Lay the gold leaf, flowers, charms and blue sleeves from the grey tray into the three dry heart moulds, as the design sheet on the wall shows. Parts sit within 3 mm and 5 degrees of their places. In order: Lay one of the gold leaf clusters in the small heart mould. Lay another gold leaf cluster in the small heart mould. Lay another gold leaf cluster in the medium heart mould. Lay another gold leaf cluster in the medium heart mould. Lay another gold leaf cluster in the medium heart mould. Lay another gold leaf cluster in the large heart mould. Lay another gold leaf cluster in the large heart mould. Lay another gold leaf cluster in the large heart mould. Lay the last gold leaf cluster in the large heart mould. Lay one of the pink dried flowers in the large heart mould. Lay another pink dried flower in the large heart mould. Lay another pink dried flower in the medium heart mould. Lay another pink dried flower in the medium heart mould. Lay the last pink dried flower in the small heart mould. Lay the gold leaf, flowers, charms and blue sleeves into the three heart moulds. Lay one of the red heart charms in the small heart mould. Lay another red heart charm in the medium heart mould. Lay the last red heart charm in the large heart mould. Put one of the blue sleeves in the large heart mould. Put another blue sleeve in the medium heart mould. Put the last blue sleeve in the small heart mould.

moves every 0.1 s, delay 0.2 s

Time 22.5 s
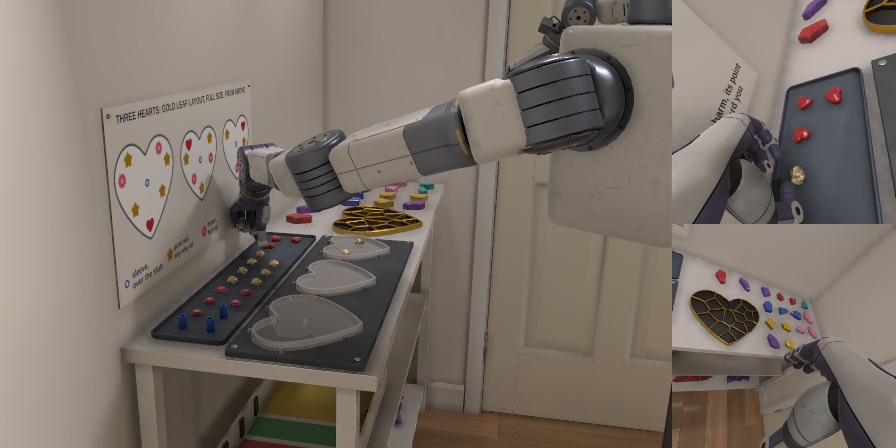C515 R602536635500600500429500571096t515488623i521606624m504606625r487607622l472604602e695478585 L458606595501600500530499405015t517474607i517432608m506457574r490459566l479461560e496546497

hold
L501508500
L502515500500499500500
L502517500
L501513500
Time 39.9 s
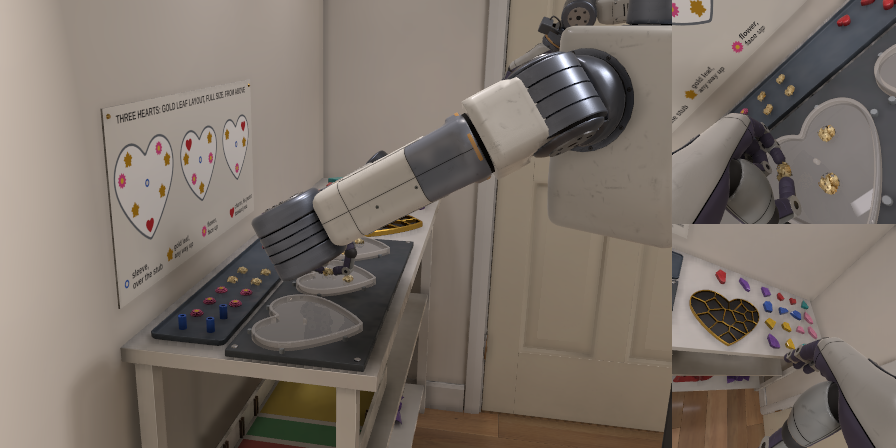C515 R603536635500600500429500571096t515488623i521606624m504606625r487607622l472604602e695478585 L495605544500600500595500470007t517470606i518439608m507457570r490459563l479460556e488559459

L500513501
L500510501
L500506500
L500503500
L500502500
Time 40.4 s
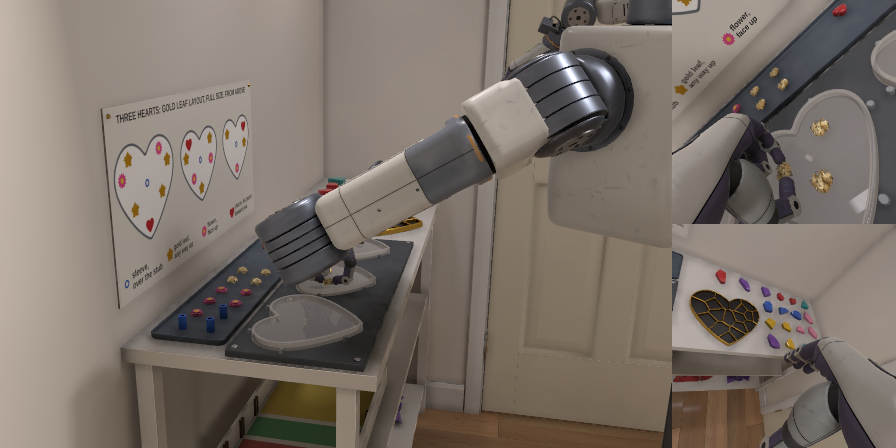C515 R602536636500600500429500571096t515488623i521606624m504606625r487607622l472604602e695478585 L495610544501600499595499470007t517470606i518439608m507457570r490459563l479460556e489561459

Lt500501500i500499500
Lt500503501i500497500
L500500500
Lt500501500
L500499500
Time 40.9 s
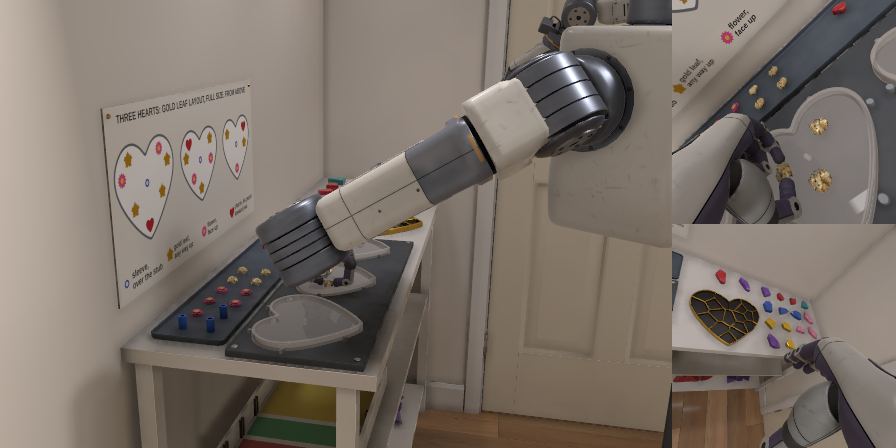C515 R603536635500600500429500571096t515488623i521606624m504606625r487607622l472604602e695478585 L495611544500600499595499470010t517471606i518437607m507457570r490459563l479460556e489561459

L500496500
L500491500t500502500i499496500m500500501r500500501l500500501
L498487500500503500500m500500502r500500502l500500502
L496486501500506500500m500500503
L490486502501511500500r500500502e491485490
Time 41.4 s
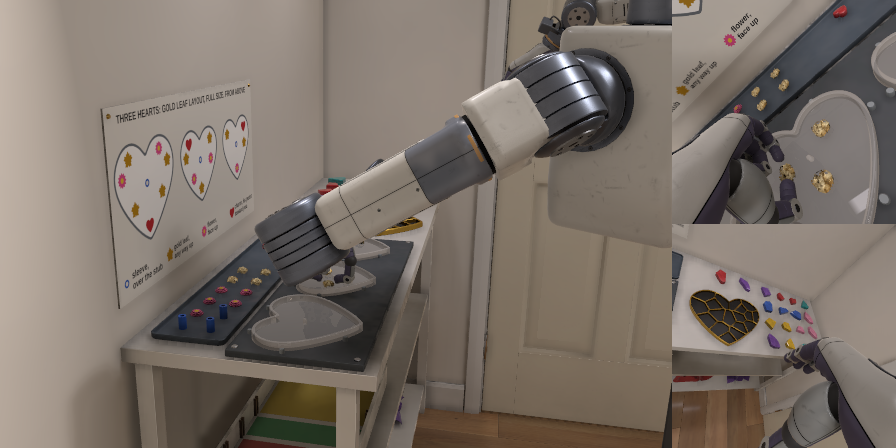C515 R603536635500600500429500571096t515488623i521606624m504606625r487607622l472604602e695478585 L495608544501600499595499469013t517473606i517434607m506457571r490459563l478460557e489561459

L484489504500516500500m500500502l500501501e490482486
L476492506500519500500r500501501e491482483
L472495507500519500500
L469497507501519500500l501500501
L467499508501519500500
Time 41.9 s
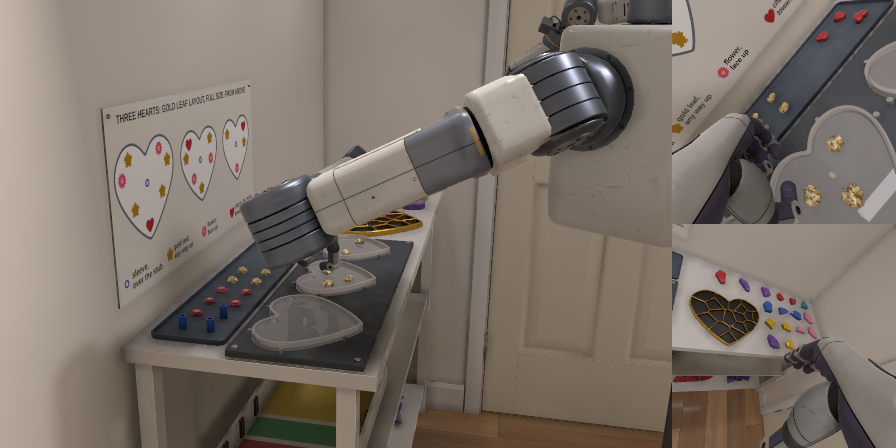C515 R603536635500600500429500571096t515488623i521606624m504606625r487607622l472604602e695478585 L487602546500600499584499446015t517474606i517432608m506457574r490460566l478461559e485553453

L466501508500519500500
L468502508500519500500
L470504507501519500500
L474505506501519500500
L480507505500519500500
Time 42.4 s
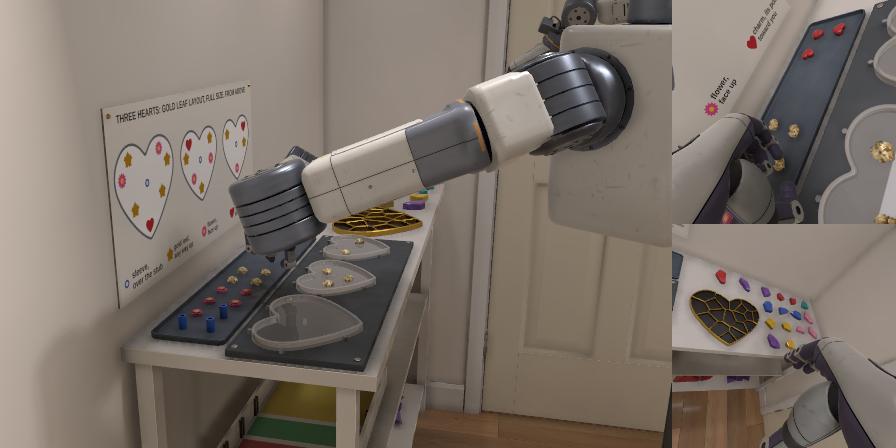C515 R603536635500600500429500571096t515488623i521606624m504606625r487607622l472604602e695478585 L472602550500600499563499423015t517474606i517432608m506457574r490460566l479461560e483547448

L484506504500518500500
L489506503501515500500
L492505502501511500500
L496503501500506500500
hold
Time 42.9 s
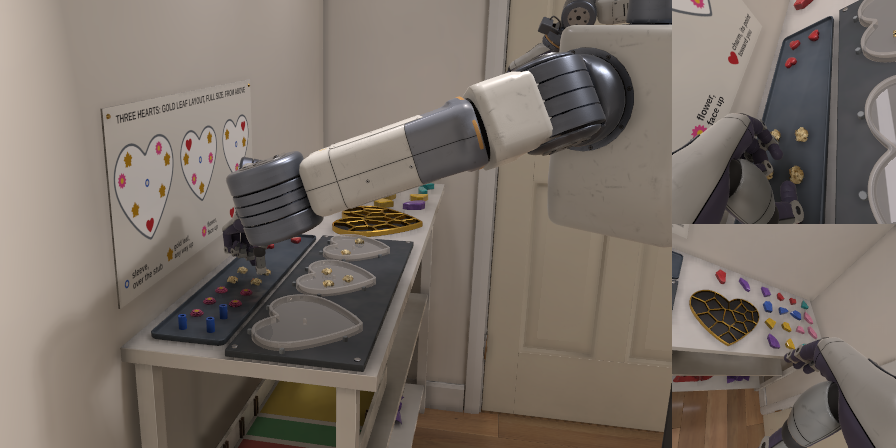C515 R602536636500600500429500571096t515488623i521606624m504606625r487607622l472604602e695478585 L461606553500600500533500406015t517474606i517432608m506457574r490460566l479461560e482545449

hold
L501508500
L502515500e501503501
L503516500
L501513500
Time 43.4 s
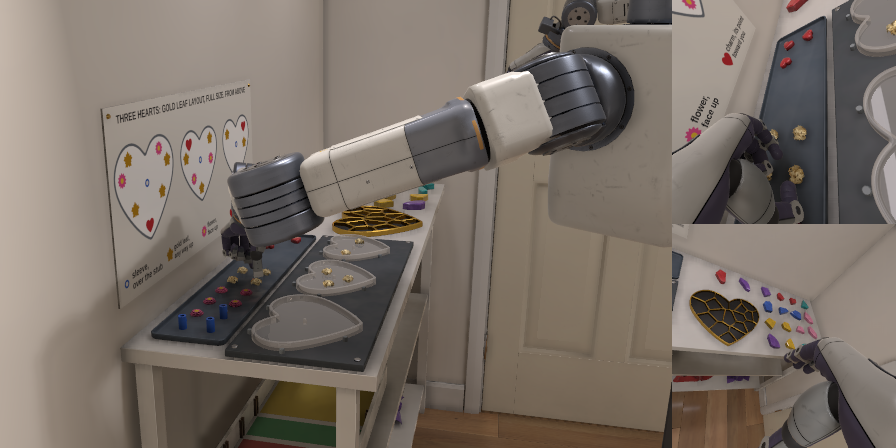C515 R603536635500600500429500571096t515488623i521606624m504606625r487607622l472604602e695478585 L461608553500600499530499405015t517474606i517432608m506457574r490460566l479461560e482545450

L501510500
L500506500
L500502500
hold
Lt500495500i500504501
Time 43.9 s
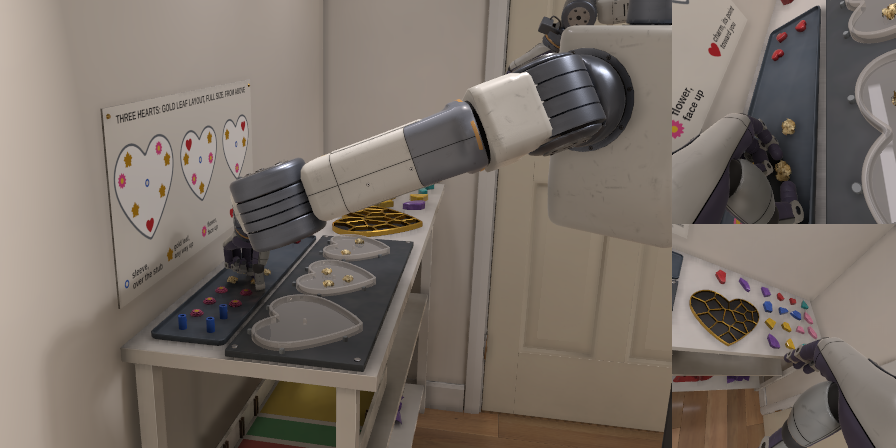C515 R603536635500600500429500571096t515488623i521606624m504606625r487607622l472604602e695478585 L461613553500600499530500405015t517474606i517432607m506457574r490460566l479461560e482547451

hold
Li500504501
L500502499t500498500i501505500
Li501505500
Lt500499500i501505500
Li499500500
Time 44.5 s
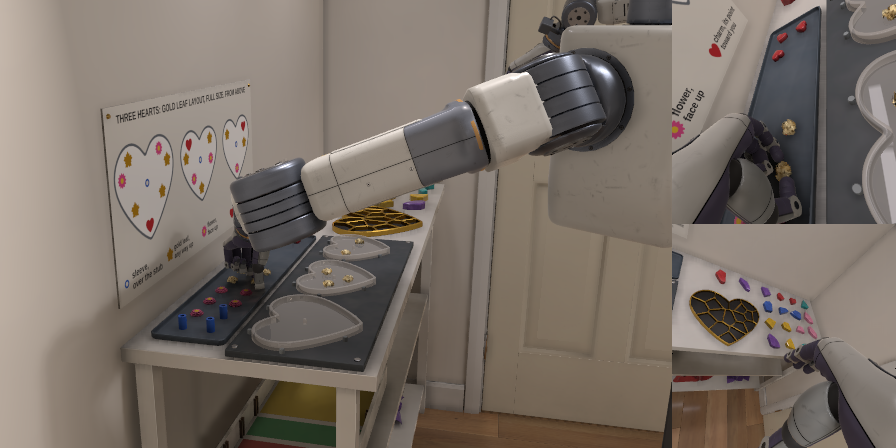C515 R603536636500600500429500571096t515488623i521606624m504606625r487607622l472604602e695478585 L461613553500600500530500405008t517469606i518436608m507457574r490460566l479461560e482547451

Lt500500499i500501499m500500499l500500499
L500501499m500500498r500499498l500500498
L500497499t500499499i500502500m500500497
L500492500r500499498l500500498
L500486500501497500500r500500498
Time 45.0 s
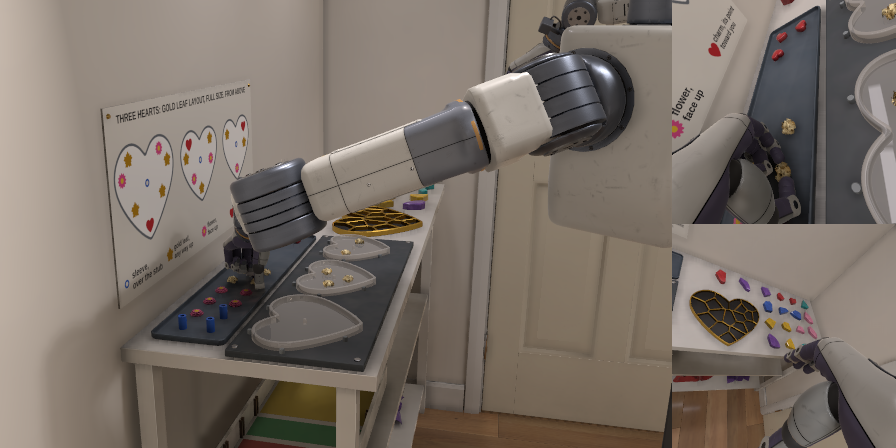C515 R603536635500600500429500571096t515488623i521606624m504606625r487607622l472604602e695478585 L461613553500600500530500405007t517469606i518438607m507457573r490460565l479461559e482547451

L501482498501494500500m500500499
L505481492500489500500
L510481486500484500500
L515486478500481500500
L519491472500481500500
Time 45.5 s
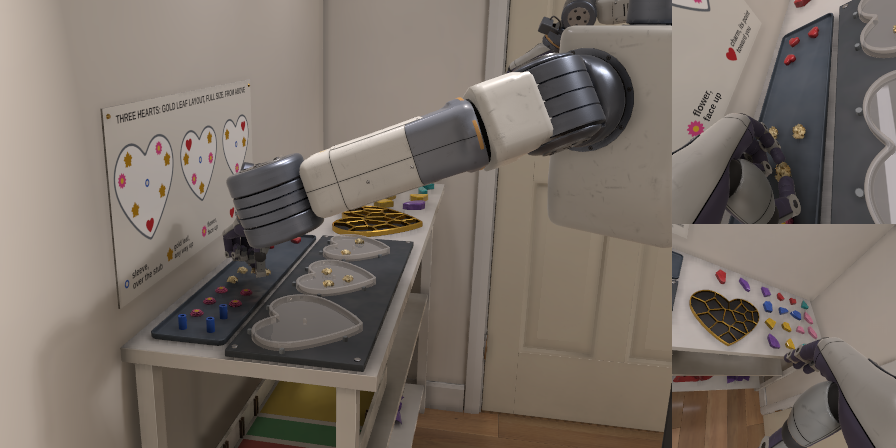C515 R603536636500600500429500571096t515488623i521606624m504606625r487607622l472604602e695478585 L462606551500600500539500408006t517469606i518438608m507457571r490459563l479461557e482545448

L522496468500481500500e503498476
L523499467499481500500
L523501467499481499500
L522502467500481499500
L521503468500481500500
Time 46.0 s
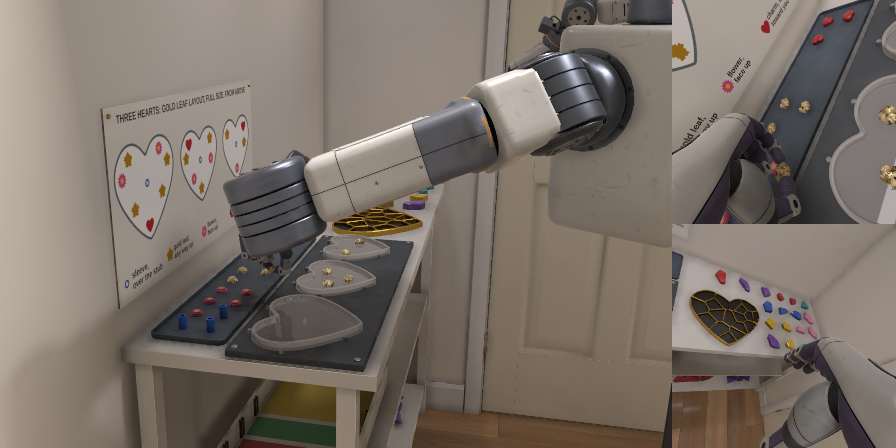C515 R603536635500600500429500571096t515488623i521606624m504606625r487607622l472604602e695478585 L472602537499600500568501426006t517469606i518438608m507457571r490459562l479461557e483544435

L520504472499481500500
L516505477499481499500
L513506482499482499500
L510506487499485500500e500505503
L507506491499489500500
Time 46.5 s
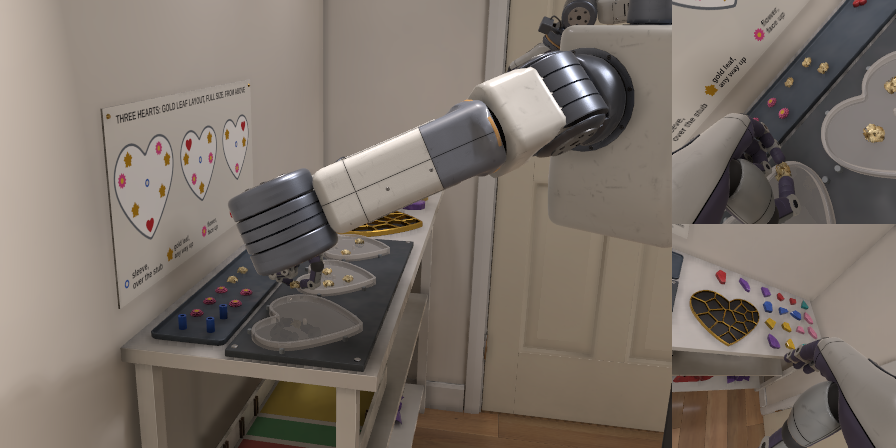C515 R603536635500600500429500571096t515488623i521606624m504606625r487607622l472604602e695478585 L483603521500600501589501454006t517469606i518438608m507457571r490459562l479461557e486547428

L503503495499494500500
hold
hold
hold
L501506501
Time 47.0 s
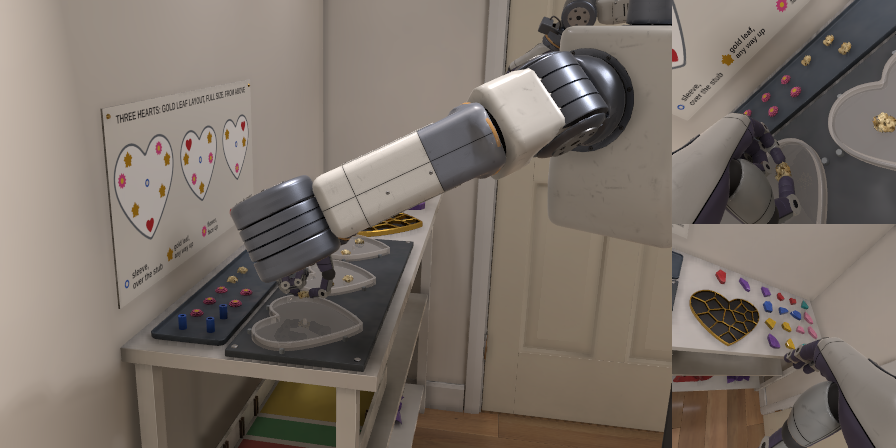C515 R603536635500600500429500571096t515488623i521606624m504606625r487607622l472604602e695478585 L486605517500600500595500470006t517469606i518438608m507457571r490459562l479461557e486549429

L501512501
L501513501
L501510501
L500506500
L500504500t501500500
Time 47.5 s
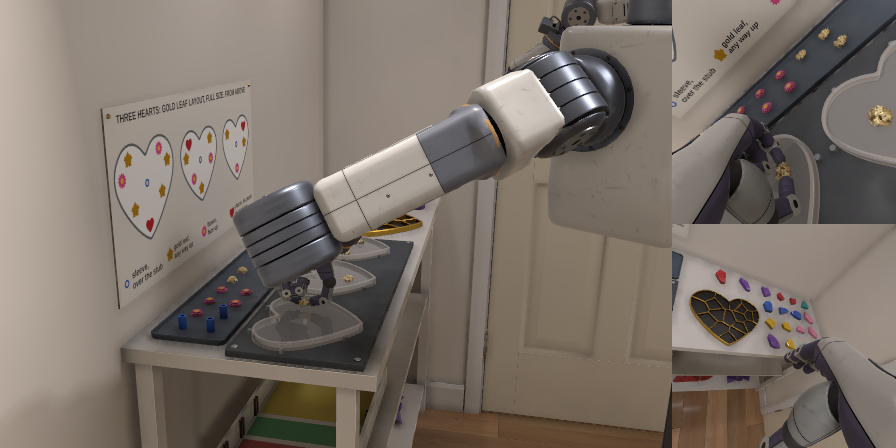C515 R603536635500600500429500571096t515488623i521606624m504606625r487607622l472604602e695478585 L486609517500600500595500470006t517469606i518438608m507457571r490459562l479461557e487550430

Lt501500500i500501500
Lt500501500i500499500
Lt499503500i499497500
Li500497500
Li500498500
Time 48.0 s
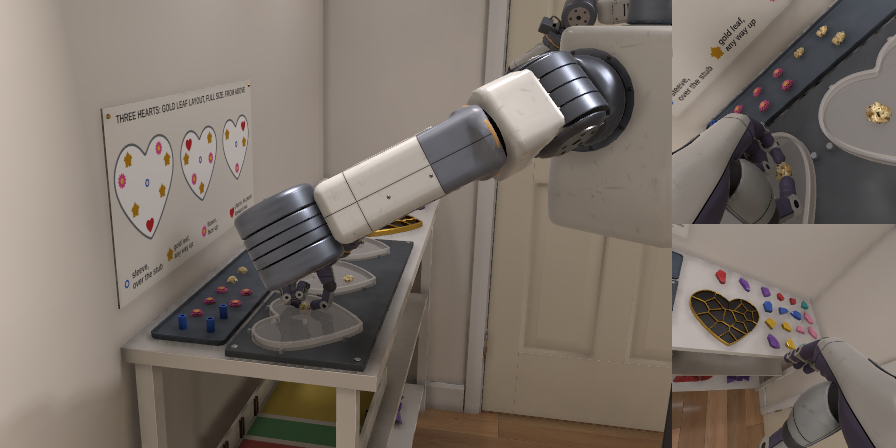C515 R603536635500600500429500571096t515488623i521606624m504606625r487607622l472604602e695478585 L486611517500600500595500470007t518469606i518438608m507457571r490459562l479461557e487551430

Lt500499500
L500496500t500499500
L499491500t500503500i499495500m500500501r500500501
L497486502500503500500i499496500m500500502r500500502l500500501
L495483505500507500500m500500503l500500502
L488484513500512500500r500500502
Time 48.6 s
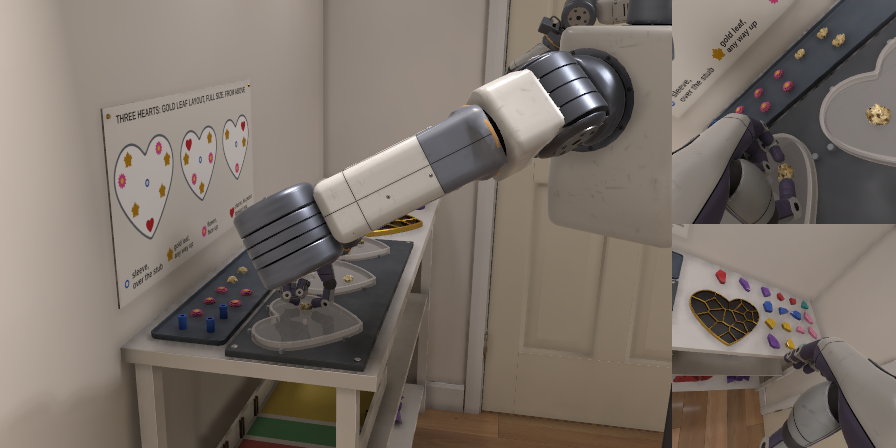C515 R602536635500600500429500571096t515488623i521606624m504606625r487607622l472604602e695478585 L486609517500600500595500470011t517471606i518435608m507457571r491459563l479461557e487551430

L481488520500516500500
L474493526500518499500r500500501l500500501
L470497530501519499500m500500501e495492510
L468499533501519500500e494493514
L469500532501519501500
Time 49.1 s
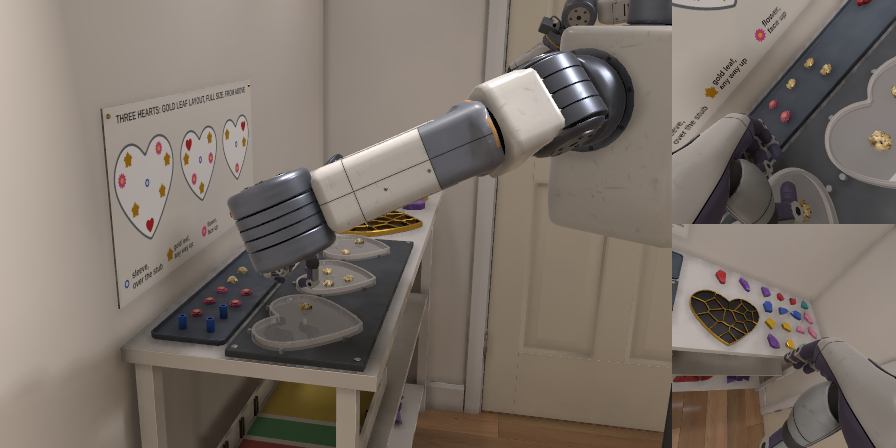C515 R603536635500600500429500571096t515488623i521606624m504606625r487607622l472604602e695478585 L480602524500600499588500452015t517475606i517432608m507457573r491460565l479461559e485546430

L469500532501519500500
L469501532500519500500
L469502532500519500500
L472504530501519500500
L476507525501519500500
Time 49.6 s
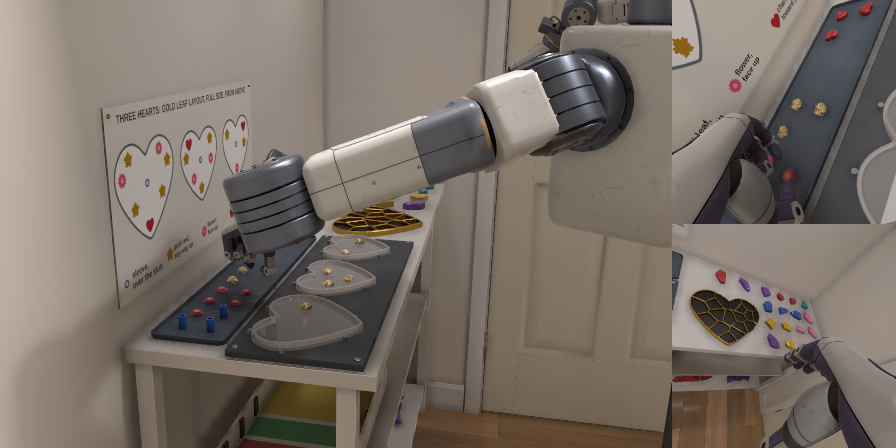C515 R603536635500600500429500571096t515488623i521606624m504606625r487607622l472604602e695478585 L462602542501600499563499423015t517475606i517432608m507457574r491459565l478461559e482544440

L481509520501518501500
L486508514501515501500
L491507509500511500500e500499514
L495504504500506500500
hold
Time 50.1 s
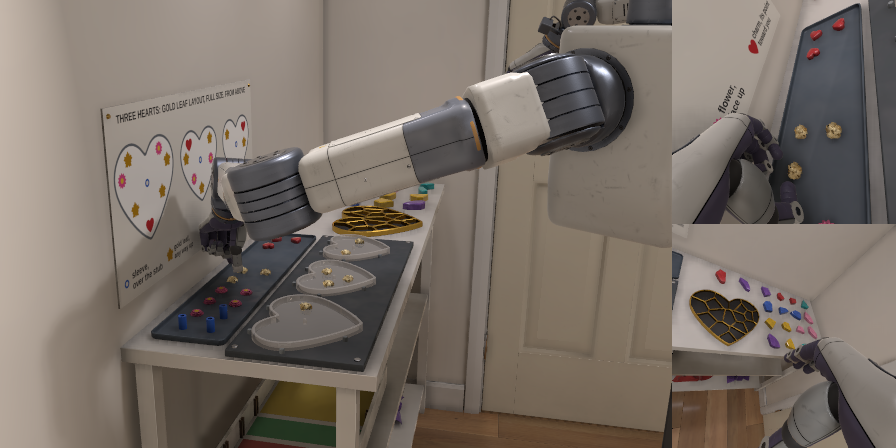C515 R602536636500600500429500571096t515488623i521606624m504606625r487607622l472604602e695478585 L450605554500600500535500406015t517475606i517432608m507457574r491459565l478461559e481545453

hold
hold
hold
L502508501
L503514501
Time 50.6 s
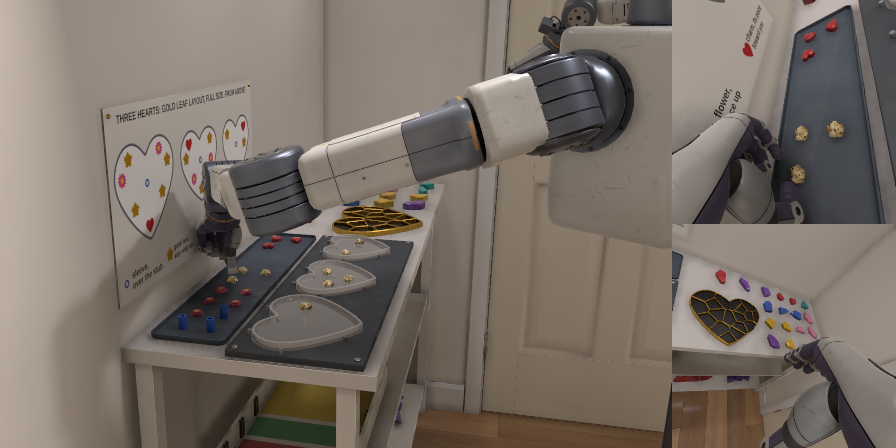C515 R603536635500600500429500571096t515488623i521606624m504606625r487607622l472604602e695478585 L449606555500600500530500405015t517475606i517432608m507457574r491459565l478461559e481544455

L502516501
L500513500
L500510500
L500506500
L500502500
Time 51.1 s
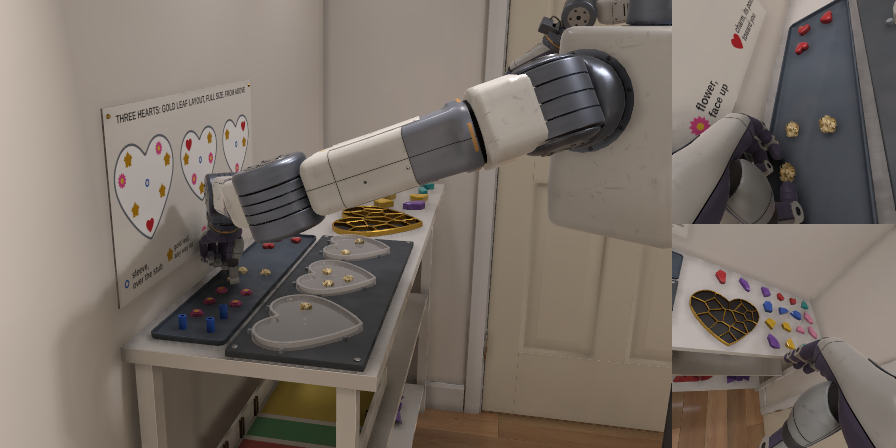C515 R603536636500600500429500571096t515488623i521606624m504606625r487607622l472604602e695478585 L450612556500600500530500405015t517475606i517432608m507457574r491459565l478461559e482547457

hold
Lt500495500i500504501
hold
Li500505500
Li501505500
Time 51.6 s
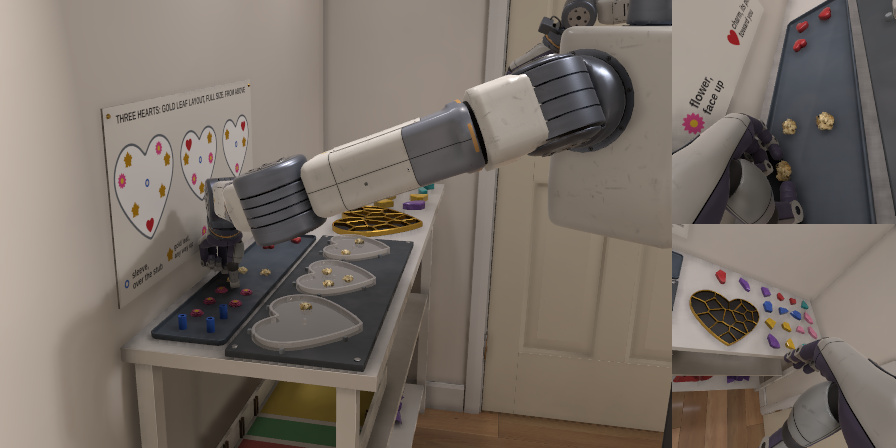C515 R603536635500600500429500571096t515488623i521606624m504606625r487607622l472604602e695478585 L450613556500600500530500405013t517472606i517433608m507457574r491459565l478461559e482547457

Li501505500
Lt500499500i500505500
Lt501501500i499500500
Lt500500499i500500499m500500499r500500499l501500499
Lm500500498l501500498
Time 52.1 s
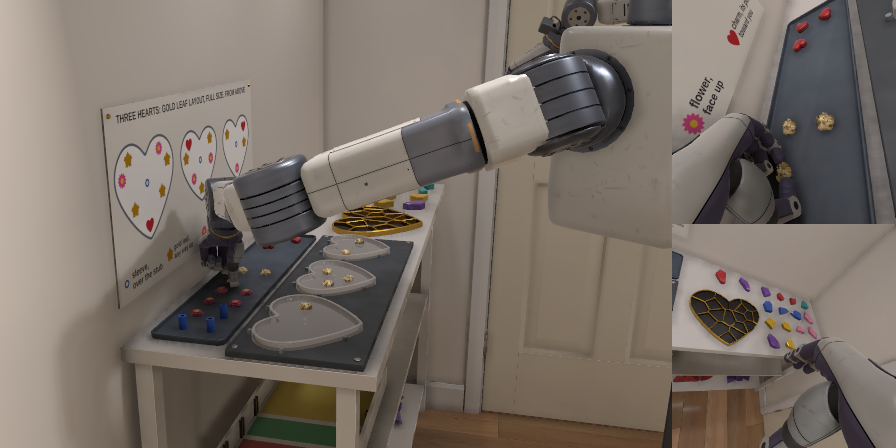C515 R603536635500600500429500571096t515488623i521606624m504606625r487607622l472604602e695478585 L450613556500600500530500405007t517470607i518439608m507457574r491459565l478461559e482547457

L500497500t500499500i500502500m500500497r499500498
L500492500500501500500t500499500
L501484499500503500500m500500498r500500498l500500499
L503479496500506500500t500499499
L508478487500512500500i500502499
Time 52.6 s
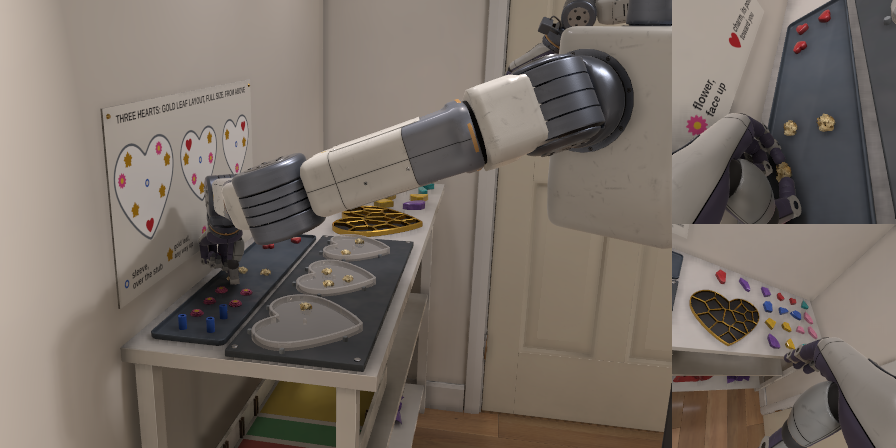C515 R602536636500600500429500571096t515488623i521606624m504606625r487607622l472604602e695478585 L450611555500600500529500404007t517470606i518439608m507457571r490460564l479461558e482547456

L514481477500516500500
L520487468500518500500
L525494462500519500500
L527499459500519499500e503493461
L527500459500519499500e504491463
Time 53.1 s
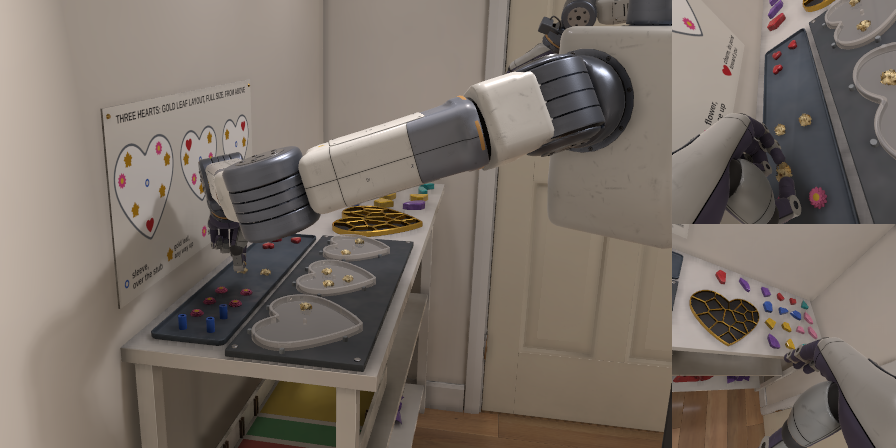C515 R603536635500600500429500570096t515488623i521606624m504606625r487607622l472604602e695478585 L457602545499600500505500400007t517469606i518439607m507457571r490460563l479461557e481543446

L527501459500519499500
L527500460500519499500
L527500459500519499500
L527501459499519499500
L527501459499519499500
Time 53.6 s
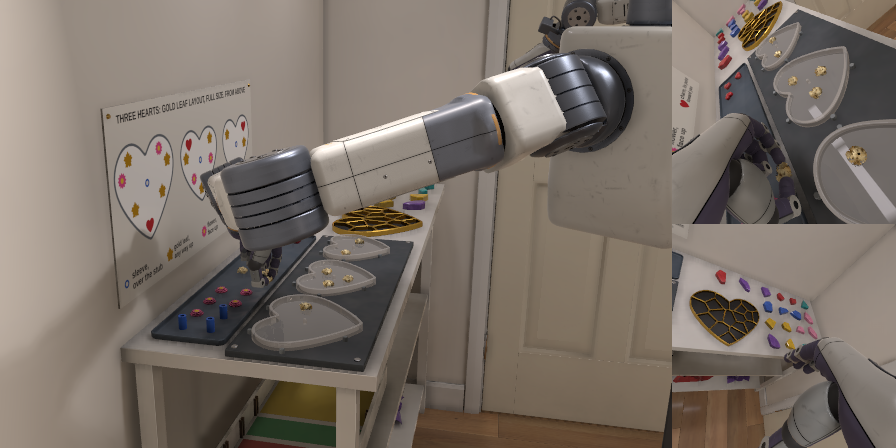C515 R603536635500600500429500571096t515488623i521606624m504606625r487607622l472604602e695478585 L471602524499600500471500404007t517469606i518439607m507457571r490460563l479461557e484539426

L527501459500519499500
L527501460500519499500
L526502461500519500500
L522504467499519500500
L518506473499518499500
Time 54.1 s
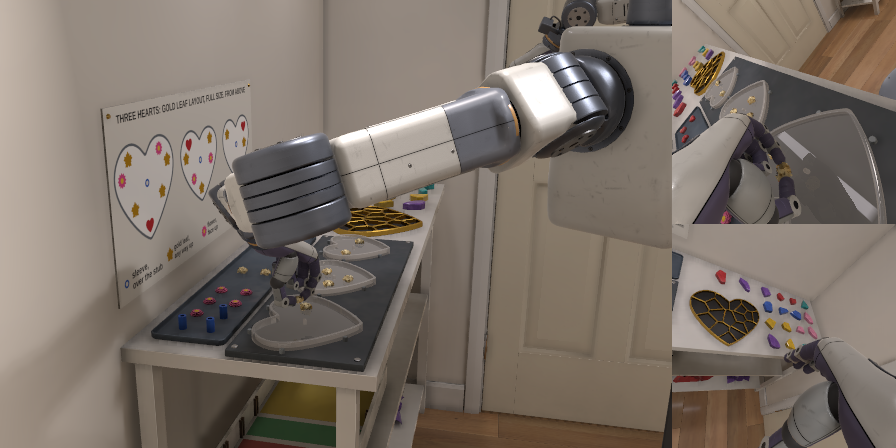C515 R603536635500600500429500571096t515488623i521606624m504606625r487607622l472604602e695478585 L485602502499600500440500420007t517469606i518439607m507457571r490460563l479461557e490534411

L513507481499515499500
L508506487500511499500
L504504493500506499500
hold
hold
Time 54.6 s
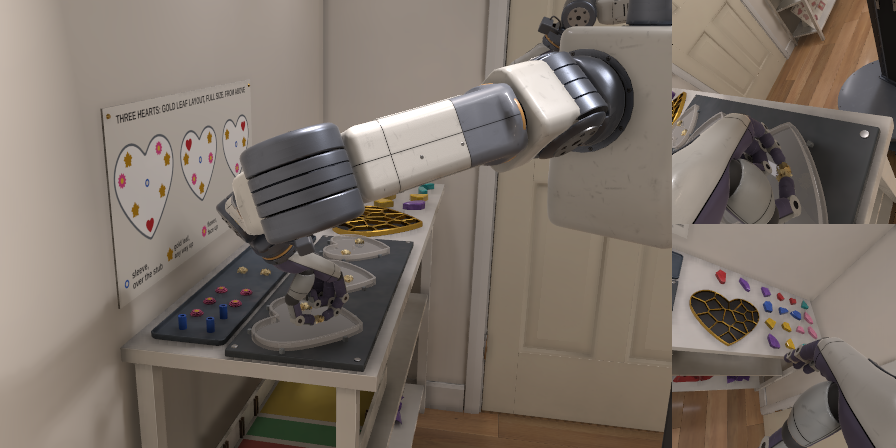C515 R602536636500600500429500571096t515488623i521606624m504606625r487607622l472604602e695478585 L493605491500600500421500439007t517469606i518439607m507457571r490460563l479461557e492531405

hold
L501506499
L501511498
L501513498
L500510499
L500507500
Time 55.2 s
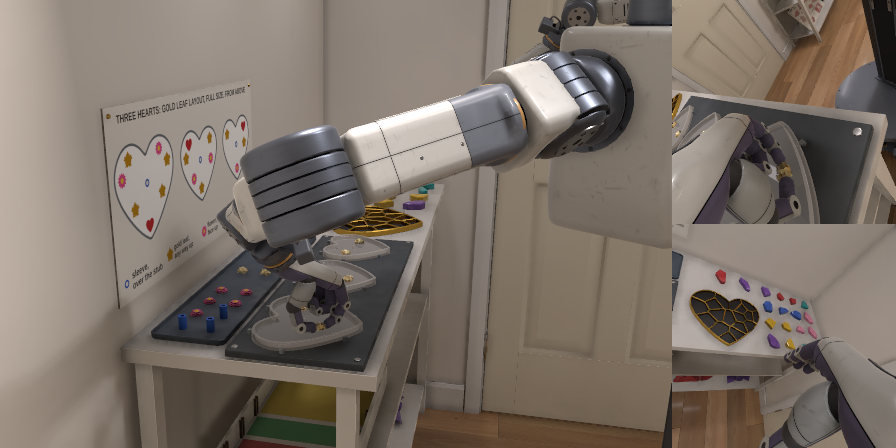C515 R603536635500600500429500571096t515488623i521606624m504606625r487607622l472604602e695478585 L493608490500600500421500439007t517469606i518439607m507457571r490460563l479461557e492531405

Lt500499500
L500501500t500499500i500501500
Lt500501500i500499500
Lt500503500i500497500
hold
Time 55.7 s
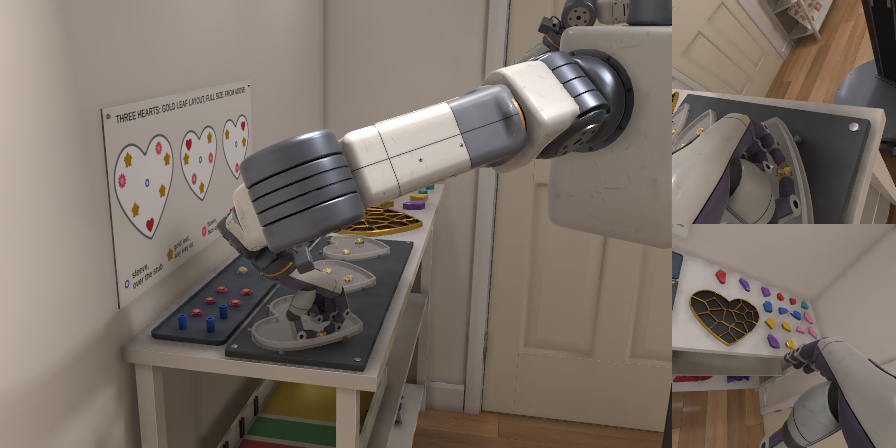C515 R603536635500600500429500571096t515488623i521606624m504606625r487607622l472604602e695478585 L493611490500600500421500439007t517469607i518439608m507457571r490460563l479461557e492533406

Lt500502500
Lt500499500i499498500m500500502r500500502l500500501
L500496500t500499500m500500503l500500502
L500491501t500502500i500496500
L499485504500497501500i500497500r500500502
L497482508500494501500l500500501
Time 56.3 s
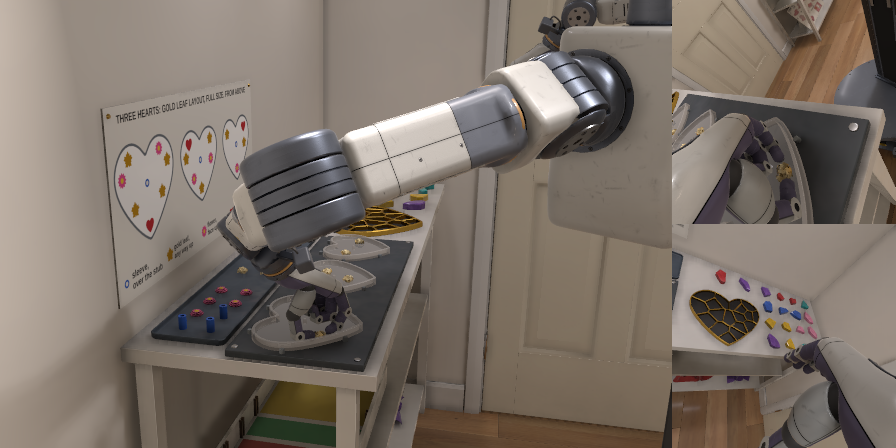C515 R603536635500600500429500571096t515488623i521606624m504606625r487607622l472604602e695478585 L493610490500600500421500439010t517471606i517435608m507457572r490460564l479461558e492532406

L492484519500488500500m500500501e496497506
L488489531500484499500
L485495540500482500500
L483499544500481500500
L483500546500481500500
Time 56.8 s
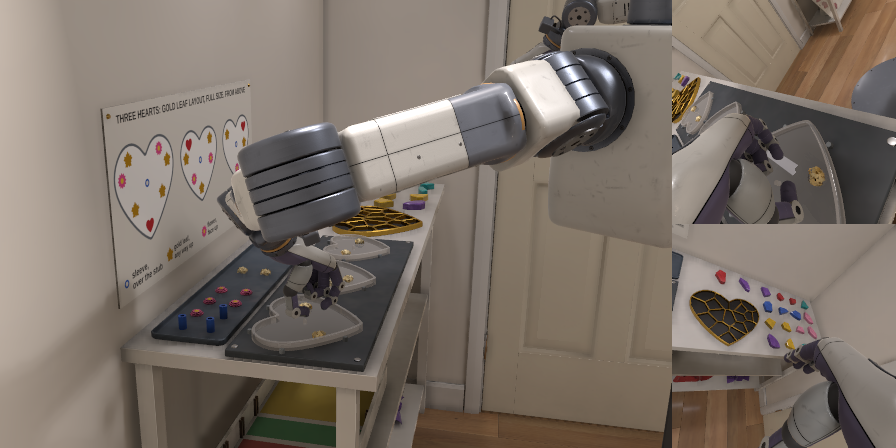C515 R603536635500600500429500571096t515488623i521606624m504606625r487607622l472604602e695478585 L490602498500600500431500427015t517474606i518432608m507457574r490460566l478461559e491531408

L482499546500481500500
L482500546500481501500
L482500546500482501500e490508533
L483500546501482501500
L482500546501481501500
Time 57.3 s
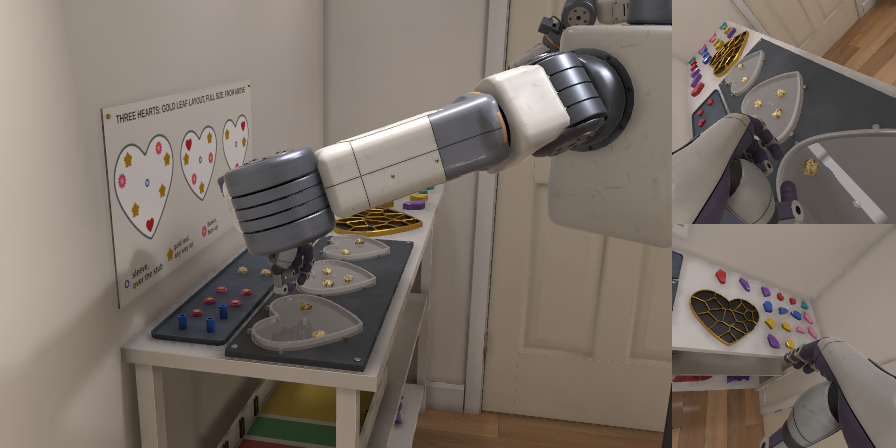C515 R603536635500600500429500571096t515488623i521606624m504606625r487607622l472604602e695478585 L481602522500600499460499408015t517474606i518432608m507457574r490460566l478461559e485539423

L483500545500481500500
L483500546500481500500
L483501546500481501500
L483503544500481501500
L485506538500481501500
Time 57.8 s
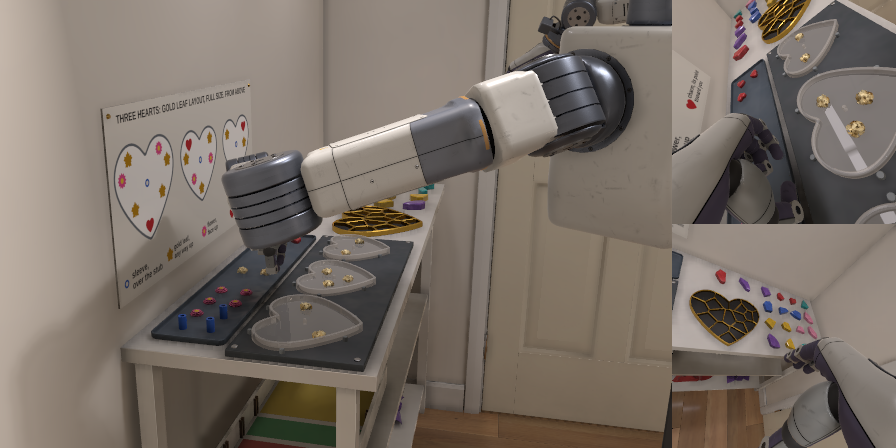C515 R603536635500600500429500571096t515488623i521606624m504606625r487607622l472604602e695478585 L471602546501600499493499400015t517474606i518432608m507457574r490460566l478461559e482543443

L488508530501482501500e503504528
L492509521501485501500e503503521
L495508513500489501500
L497506506
hold
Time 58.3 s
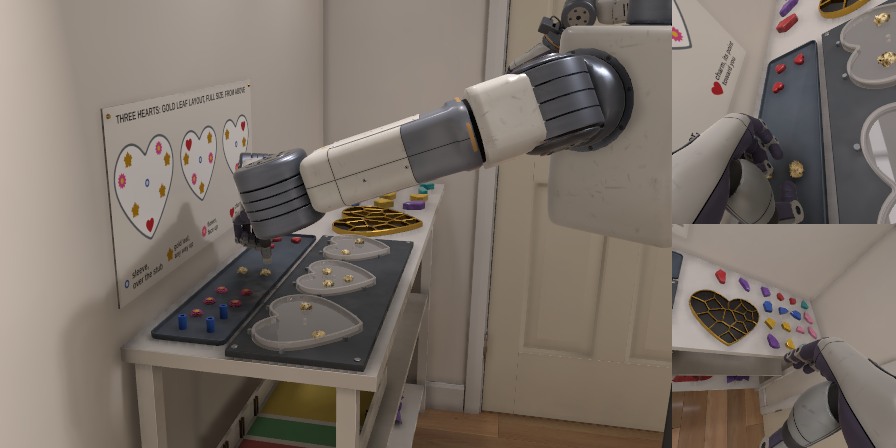C515 R603536636500600500429500571096t515488623i521606624m504606625r487607622l472604602e695478585 L464605564501600500525500403015t517474606i518432608m507457574r490460566l478461559e482546460

hold
hold
hold
L501507500
L502514501
L502516501
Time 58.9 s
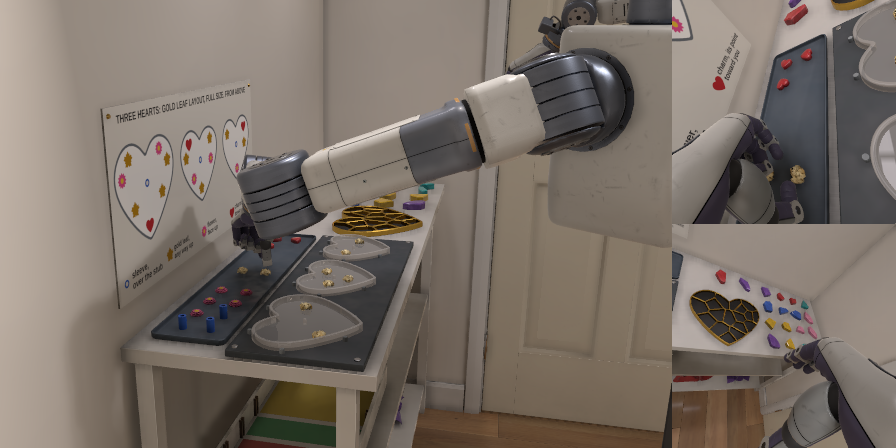C515 R603536635500600500429500571096t515488623i521606624m504606625r487607622l472604602e695478585 L464606566500600500530500404015t517474606i518432608m507457574r490460566l478461559e483547462

L501514500500499501500
L500509499
L500506500500500500500
hold
hold
